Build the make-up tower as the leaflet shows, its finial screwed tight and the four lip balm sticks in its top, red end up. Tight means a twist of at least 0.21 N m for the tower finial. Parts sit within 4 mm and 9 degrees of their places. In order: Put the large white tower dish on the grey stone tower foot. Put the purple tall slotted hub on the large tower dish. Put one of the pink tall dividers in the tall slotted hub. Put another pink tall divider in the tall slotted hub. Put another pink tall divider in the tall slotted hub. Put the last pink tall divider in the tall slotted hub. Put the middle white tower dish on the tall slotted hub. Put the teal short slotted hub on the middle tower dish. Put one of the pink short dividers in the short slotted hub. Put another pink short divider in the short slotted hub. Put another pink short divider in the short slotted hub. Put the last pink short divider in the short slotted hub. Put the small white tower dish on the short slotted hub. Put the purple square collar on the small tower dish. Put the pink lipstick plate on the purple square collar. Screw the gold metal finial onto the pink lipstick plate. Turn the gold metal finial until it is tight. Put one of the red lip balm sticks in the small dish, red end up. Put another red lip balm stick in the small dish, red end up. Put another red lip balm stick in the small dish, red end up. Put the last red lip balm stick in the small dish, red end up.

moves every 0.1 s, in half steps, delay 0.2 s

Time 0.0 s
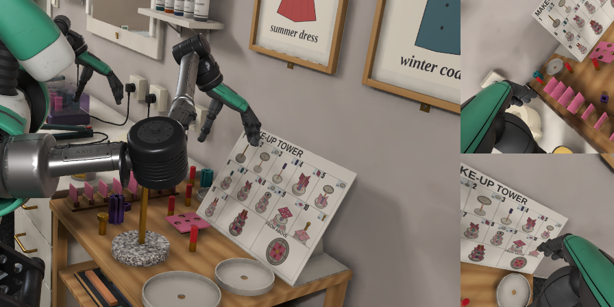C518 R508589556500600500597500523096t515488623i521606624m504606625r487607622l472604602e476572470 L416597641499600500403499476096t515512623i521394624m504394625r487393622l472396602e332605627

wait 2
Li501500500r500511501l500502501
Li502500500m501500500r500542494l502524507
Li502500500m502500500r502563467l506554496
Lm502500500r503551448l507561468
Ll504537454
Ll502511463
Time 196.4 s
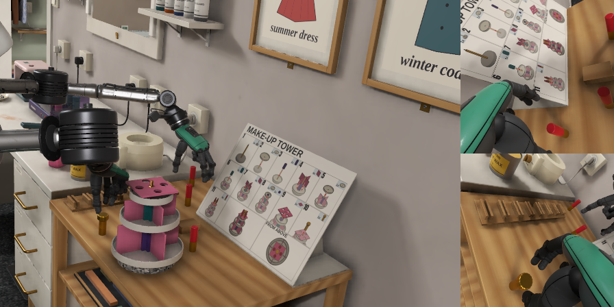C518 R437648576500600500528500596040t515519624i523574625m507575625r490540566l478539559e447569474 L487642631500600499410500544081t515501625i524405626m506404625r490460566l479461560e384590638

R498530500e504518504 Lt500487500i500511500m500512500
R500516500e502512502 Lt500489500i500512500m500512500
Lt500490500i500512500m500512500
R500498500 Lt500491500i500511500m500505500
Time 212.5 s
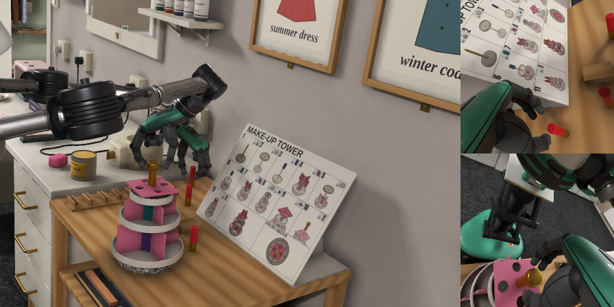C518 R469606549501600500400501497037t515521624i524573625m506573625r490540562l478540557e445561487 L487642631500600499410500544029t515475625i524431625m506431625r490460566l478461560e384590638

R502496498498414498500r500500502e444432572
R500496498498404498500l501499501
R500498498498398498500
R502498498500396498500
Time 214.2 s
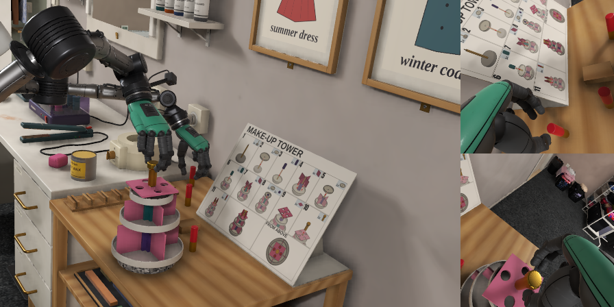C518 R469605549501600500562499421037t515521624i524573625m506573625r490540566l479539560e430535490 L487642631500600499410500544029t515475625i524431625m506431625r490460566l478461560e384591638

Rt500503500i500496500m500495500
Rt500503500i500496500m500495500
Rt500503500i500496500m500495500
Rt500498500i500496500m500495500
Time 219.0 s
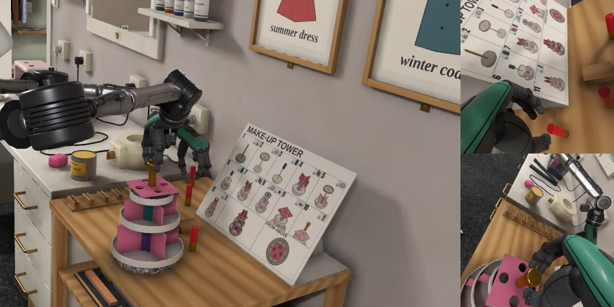C518 R469606549500600499454501589032t516522624i525569625m506569625r490542557l478541551e439556456 L487642631500600499410500544029t515475625i524431625m506431625r490460566l478461560e384591638

R500500502500394500500m500499500r500498504l500501504e519510605
R500500502498394500500r500498504l501499504
R498498500498398498500r500500502l501499504
R498498500498410498500r500500502e492492580
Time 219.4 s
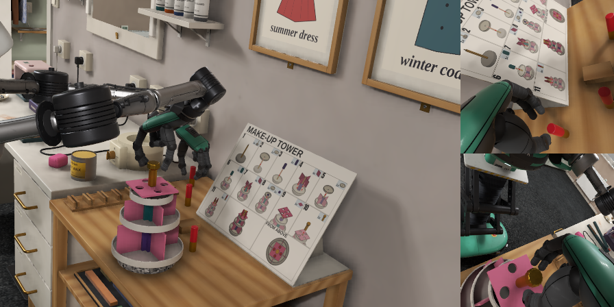C518 R469606549500600501405500530037t515521624i523573625m506573625r490540563l478540556e445561476 L487642631500600499410500544029t515475625i524431625m506431625r490460566l478461560e384591638

R500500500498420498500e472456577
R500500500498420498500r500501502e452424579
R500496500498412496500e442422580
R502496498498404496500e452444559
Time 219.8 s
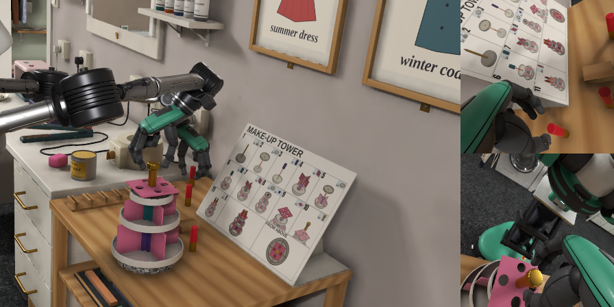C518 R469606549500600500406500465037t515521624i523573625m506573625r490540565l479539559e443558494 L487642631499600499410500544029t515475625i524431625m506431625r490460566l478461560e384590638

R502496498498398498500
R500500498498394500500
R500498498500392498500
R500498500500392498500
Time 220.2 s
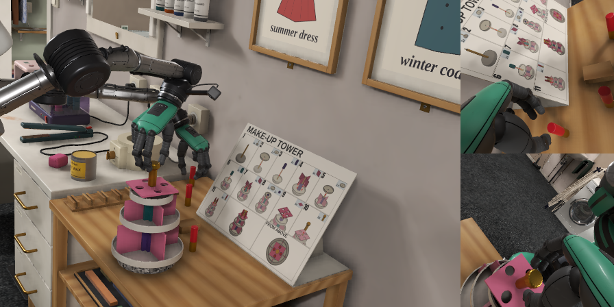C518 R469605549501600500452500412037t515521624i523573625m506573625r490541566l479539559e434545505 L487642631500600499410500544029t515475625i524431625m506431625r490460566l478461560e384591638

R500498500500394498500
R500498500500400500500
R500498500500416500500
R498498500500440498500
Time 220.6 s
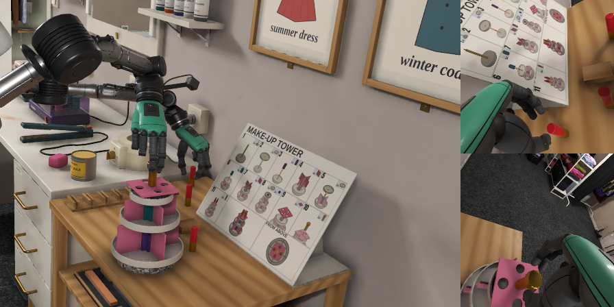C518 R469605549501600500529500404037t515521624i523573625m506573625r490541566l479539559e431538499 L487642631500600499410500544029t515475625i524431625m506431625r490460566l478461560e384591638

R498498500500470498500
hold
hold
hold
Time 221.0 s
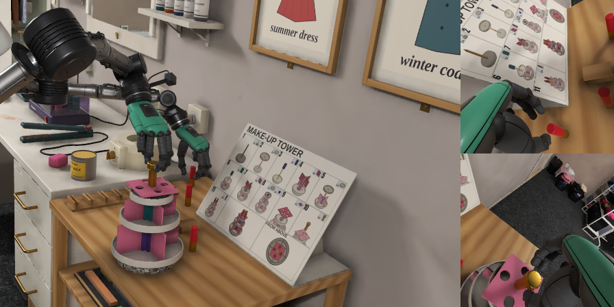C518 R469605549502600500562499421037t515521624i523573625m506573625r490541566l479539559e430535490 L487642631500600499410500544029t515475625i524431625m506431625r490460566l478461560e384591638

Rt500503500i500498500m500497500
Ri500497500m500496500
Rt500503500i500497500m500496500
Rt500503500i500497500m500496500
Ri500497500m500496500
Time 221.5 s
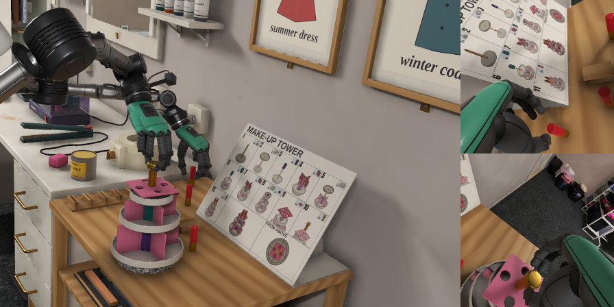C518 R469605549502600500561499421032t515524624i523570625m506570625r490541566l479539559e430535490 L487642631500600499410500544029t515475625i524431625m506431625r490460566l478461560e384591638

Rt500503500i500497500m500496500
Rt500498500i500497500m500496500
Ri500497500m500496500
Ri500497500m500496500
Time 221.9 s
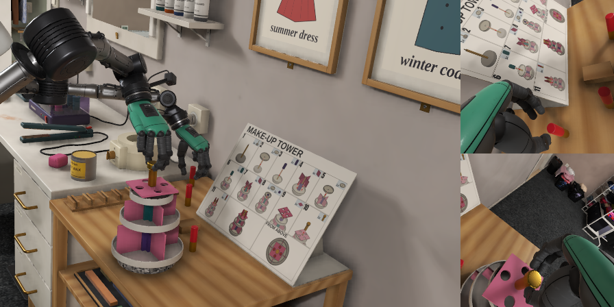C518 R469605549502600500561499421026t515526624i523567625m506565625r490541566l479539559e430535490 L487642631500600499410500544029t515475625i524431625m506431625r490460566l478461560e384591638

Ri500497500m500495500
Ri500497500m500501500
Ri500497501
Ri500497501
Rt500501500i501500500m500499500
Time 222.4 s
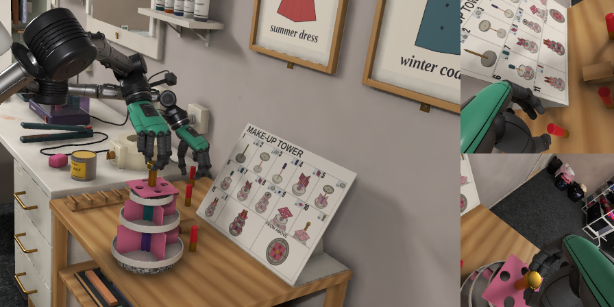C518 R469605549502600500561499421024t515523624i523562625m506562625r490541566l479539559e430535490 L487642631500600499410500544029t515475625i524431625m506431625r490460566l478461560e384591638

Rt501508499i500497498m500496499r500500499l500500499
Rt501514497i499494497m500493497r500500497l500500497
Rt501516497i498493498m500492497l501500497
Rt501512497i499494498m500493497r500500497
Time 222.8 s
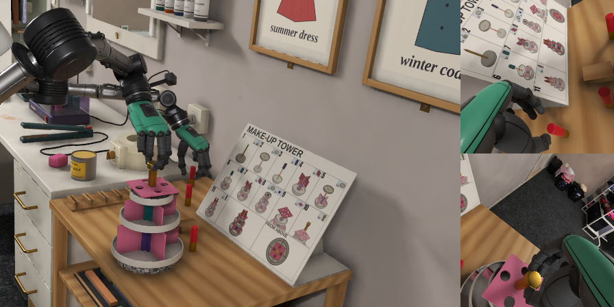C518 R469605549502600500561499421021t515526624i524562625m506562625r490541566l479539559e430535490 L487642631500600499410500544029t515475625i524431625m506431625r490460566l478461560e384591638

R500500500500508500500t501513497i499493498m500492497r500500497l501501497
R500500500500530500500
R500500500500556500500m499492497r500500497e499510540
R500500500500582500500t502514496r500500497l500500498
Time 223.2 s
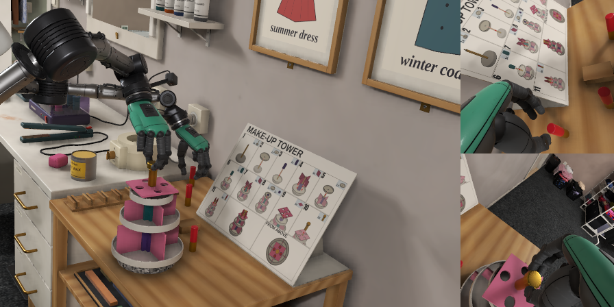C518 R469605549502600500557499418020t515527624i524561625m507561625r490540562l479540555e430535491 L487642631500600499410500544029t515475625i524431625m506431625r490460566l478461560e384591638

R500500500500600500500t502515496i499493498m499491497l500500498
R500500500500606500500r500501497
R500500500502608500500l500501499e517536536
R500500500502608500500t503515496l500501499e513528524
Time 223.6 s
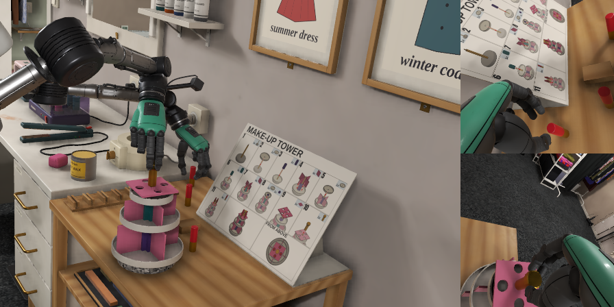C518 R469605549502600500497500400019t514527624i524561625m506562625r490540559l479540553e432540500 L487642631500600499410500544029t515475625i524431625m506431625r490460566l478461560e384591638

R502500500502608500500r499501499
R502500502500608500500e525534475
R502500500502608500500r499501499l500501499e540538449
R504500500502608500500
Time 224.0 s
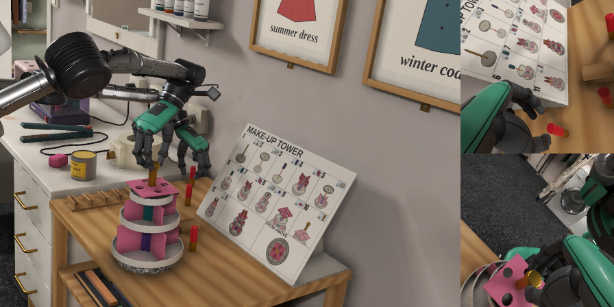C518 R468605549502600499427501432019t514528624i524561625m506562626r490542557l479541552e435546505 L487642631500600499410500544029t515475625i524431625m506431625r490460566l478461560e384591638

R504500498502608500500
R504500498502610498500e511496402
R504502498502610498500e509504386
R504500498502610498500
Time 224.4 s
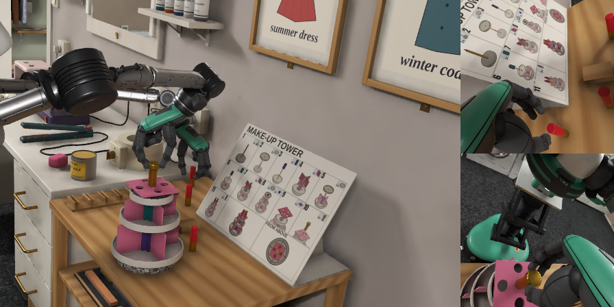C518 R468605549501600498400501505019t515528624i524561625m506562626r490542556l478542551e440551493 L487642631500600499410500544029t515475625i524431625m506431625r490460566l478461560e384591638

R504500498502610498500e487500384
R504502496502610498500
R504500496504610498500e473504397
R502500496502608498500
